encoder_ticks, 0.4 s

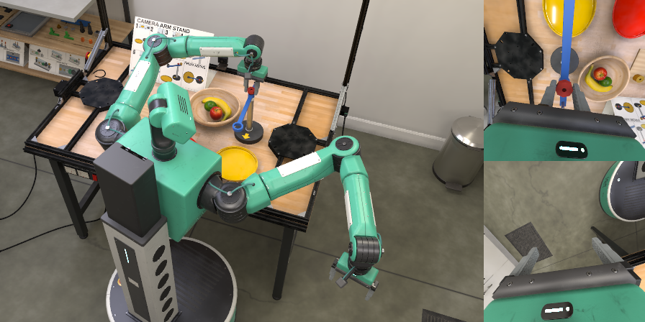R joints 105 32 74 116 75 92 30, 80 -684 185, 0 0 -100, 0 100 0, 110. L joints 107 16 -87 83 -75 99 -102, 602 10 254, 1 0 -100, -17 99 -1, 32. Torso joints 478. Base. Camera -740 -764 1584, 57 34 -75, 55 -84 4
3240,2413,2886,3363,2903,3096,2392,110,3263,2235,1053,2990,1193,3169,885,32,478,0,0,2048

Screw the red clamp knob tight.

3240,2413,2886,3363,2903,3096,2393,110,3237,2232,1081,2990,1168,3194,330,25,478,0,0,2048
